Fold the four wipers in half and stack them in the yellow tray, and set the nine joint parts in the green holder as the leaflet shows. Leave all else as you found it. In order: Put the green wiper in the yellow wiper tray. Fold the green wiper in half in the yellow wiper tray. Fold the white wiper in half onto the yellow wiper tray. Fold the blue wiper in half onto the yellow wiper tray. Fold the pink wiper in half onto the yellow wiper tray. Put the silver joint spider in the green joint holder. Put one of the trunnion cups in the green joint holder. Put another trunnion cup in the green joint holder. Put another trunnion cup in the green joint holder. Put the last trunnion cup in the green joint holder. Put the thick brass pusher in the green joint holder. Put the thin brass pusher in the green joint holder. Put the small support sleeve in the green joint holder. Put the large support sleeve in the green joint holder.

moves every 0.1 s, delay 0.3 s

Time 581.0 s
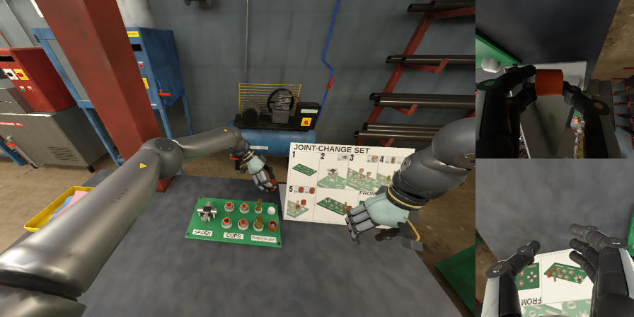C537 R588607305500600500403500523042t500470645i523529647m500529646r477529647e635523250 L537626375567567468543500590016t500514646i523465646m500480648r477466646e453556325 E506537

L473484498504505502500
L471483497504505502500
L473485496503505502500
L474486495503506502500
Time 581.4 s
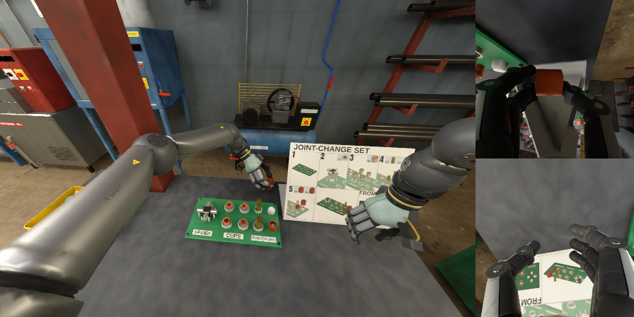C537 R588607305500600500403500523042t500470645i523529647m500529646r477529647e635523250 L532623375565569468546498589016t500514646i523465646m500480648r477466646e449553326 E506537

L475488494503506502500
L475490493504506502500
L477492492504507503500
L478493491505508503500
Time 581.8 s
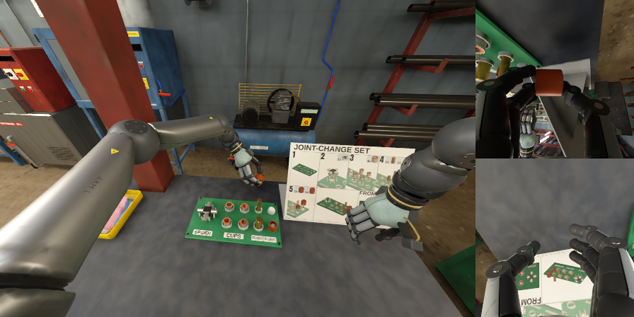C537 R588607305500600500403500523042t500470645i523529647m500529646r477529647e635523250 L519616374560573466554495584016t500514646i523465646m500480648r477466646e439542325 E506537

L478494488506509503500
L477494484506509504500
L478494481506509504500
L479494479506509504500
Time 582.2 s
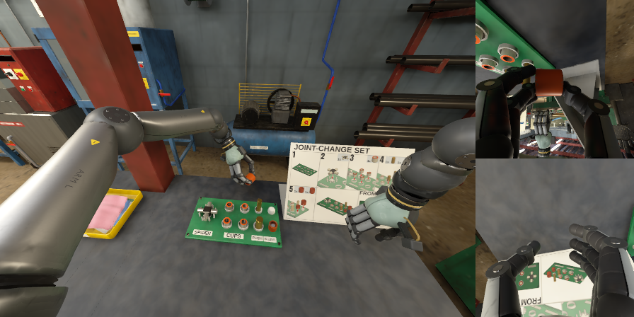C537 R588607305500600500403500523042t500470645i523529647m500529646r477529647e635523250 L511613371554577466561492578016t500514646i523465646m500480648r477466646e434537324 E506537

L479495477506509503500
L480495475506510503500
L480496474506510504500
L481496473506509504500
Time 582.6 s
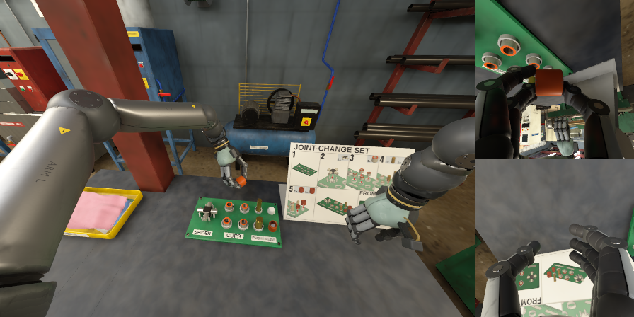C537 R588607305500600500403500523042t500470645i523529647m500529646r477529647e635523250 L500611362544583467573488567016t500514646i523465646m500480648r477466646e425526319 E506537

L481496472505509504500e484490491
L482497473505509504500e484494492
L483498474506510504500e486492491
L484498474506510504500
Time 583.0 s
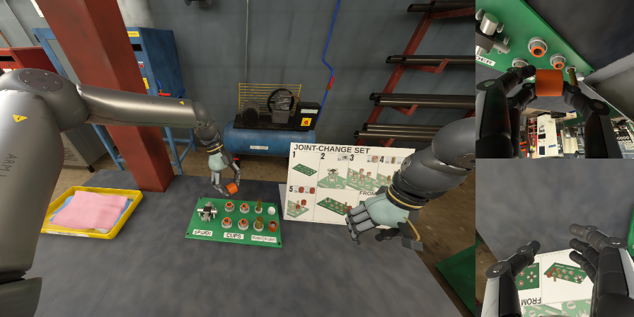C537 R588607305500600500403500523042t500470645i523529647m500529646r477529647e635523250 L493611353536588469581486557016t500514646i523465646m500480648r477466646e419519316 E506537

L485498474506510504500e488492491
L485500475507510504500e487496493
L485501475507510504500
L485503473507511504500
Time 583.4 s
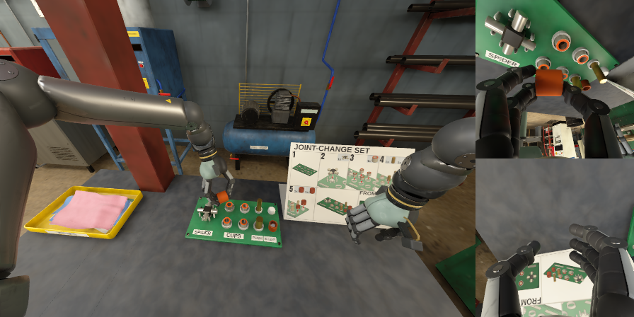C537 R589606305500600500403500523042t500470645i523529647m500529646r477529647e635523250 L486610342527592473589486543016t500514646i523465646m500480648r477466646e412516311 E506537

L486504473507511504500
L488504474506510504500
L488505474506510504500
L489507474507510504500
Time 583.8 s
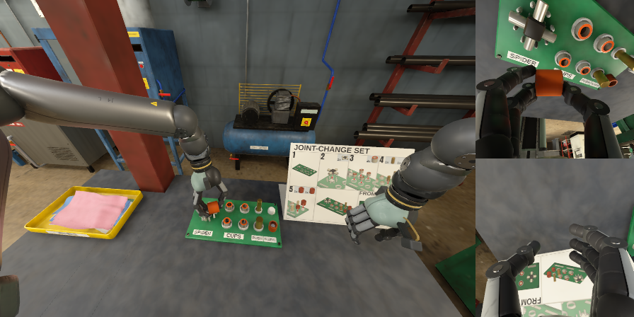C537 R589607305500600500403500523042t500470645i523529647m500529646r477529647e635523251 L479612331518596479595488527016t500514646i523465646m500480648r477466646e406513307 E506537

L490508474507510504500
L492508475506510504500
L493510476506510504500e507494499
L494513477505508503500
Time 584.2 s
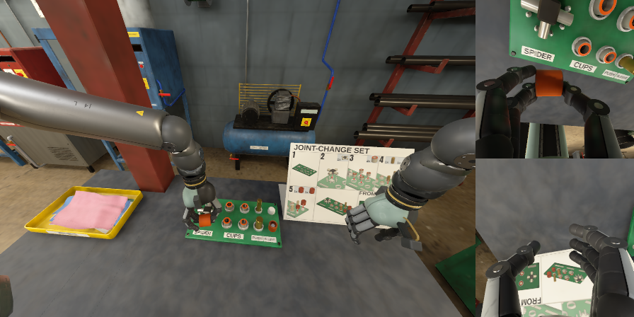C537 R589607305500600500403500523042t500470645i523529647m500529646r477529647e635523251 L474615320510599487599492512016t500514646i523465646m500480648r477466646e403511304 E506537

L495515479504506502500
L496518481503505502500
L496519484503504502500e507513513
L497515487502503501500e504516512
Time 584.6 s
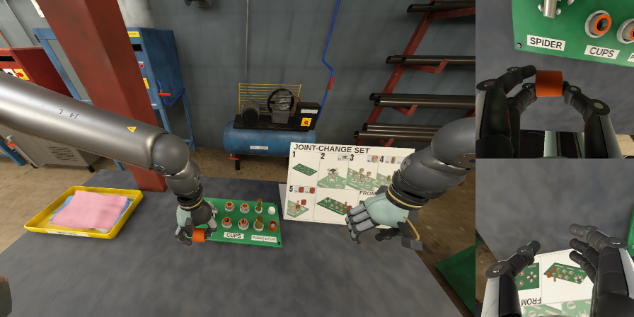C537 R589606305500600500403500523042t500470645i523529647m500529646r477529647e635523251 L470619311503600495600497497016t500514646i523465646m500480648r477466646e405508304 E506537

L498510491501502500500e502513508
L499505495501501500500e501508505
L500501497
hold
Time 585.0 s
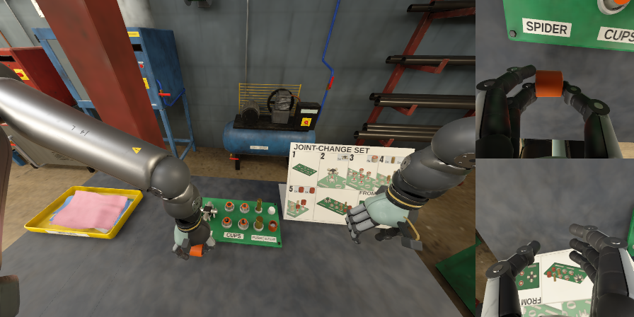C537 R588607305500600500403500523042t500470645i523529647m500529646r477529647e635523251 L469628303500600499600500490016t500514646i523465646m500480648r477466646e408514309 E506537

L499499499
hold
hold
L499500500
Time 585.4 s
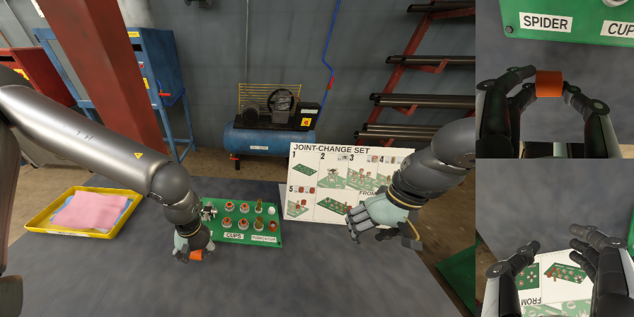C537 R589607305500600500403500523042t500470645i523529647m500529646r477529647e635523251 L469629303500600500599500490016t500514646i523465646m500480648r477466646e408515309 E506537

L500501500
hold
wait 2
L499502499
L499506499
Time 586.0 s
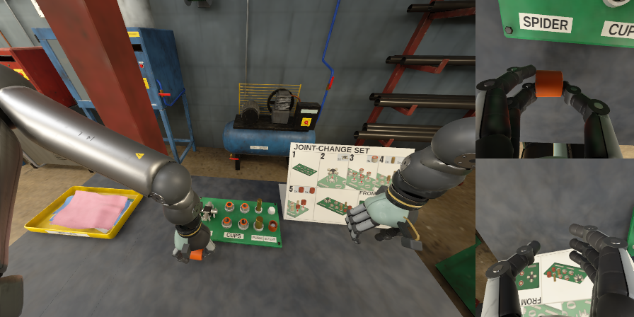C537 R589607305500600500403500523042t500470645i523529647m500529646r477529647e635523251 L469629303500600500599500490016t500514646i523465646m500480648r477466646e408516310 E506537

L499508499
L499507500
L499504499
L500502499
L500501499
